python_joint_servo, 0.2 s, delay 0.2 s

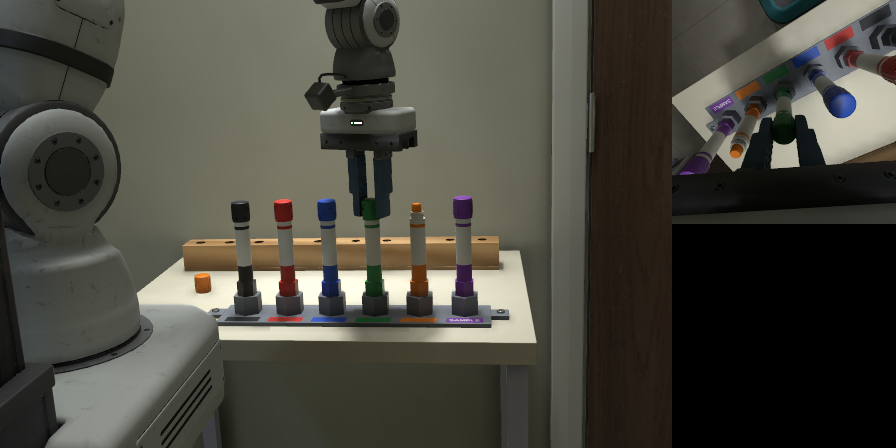R joints 36 17 124 0 39 168, 393 -247 143, 0 0 -100, 41 91 0, 21. Torso joints 536. Base. Camera -590 -374 353, 96 17 -23, 16 -99 -5
arm.servo_j([0.636, 0.293, 2.161, -0.008, 0.688, 2.939])
arm.gripper.move(0.021)
torso.move(0.536)
base.move(0.000, 0.000, 0.000)

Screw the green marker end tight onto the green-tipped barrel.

arm.servo_j([0.636, 0.292, 2.165, -0.008, 0.685, 2.948])
arm.gripper.move(0.032)
